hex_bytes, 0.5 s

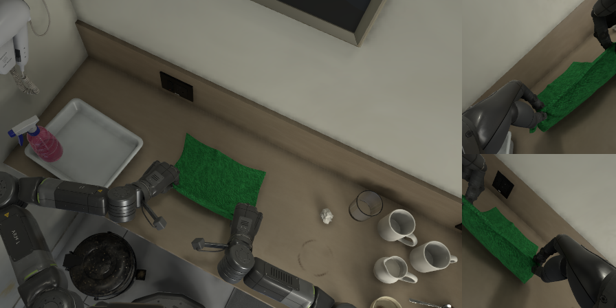R 102 1163 303, 8 95 30, 24 -31 92, 0, tips 16 37 125, 25 48 125, 8 49 127, -10 43 56, -22 42 51. L -94 1163 402, 19 95 24, -59 31 -74, 0, tips 16 -36 125, 23 -48 125, 8 -49 126, -11 -43 56, -22 -41 51. Camera 1258, 6 92 39, 100 -6 0

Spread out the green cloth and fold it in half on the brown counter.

75FC74946807801800FFF8008008008008008008008008008008008008008008006983A8934800800800FFA800800800800800800800800800800800800800800800
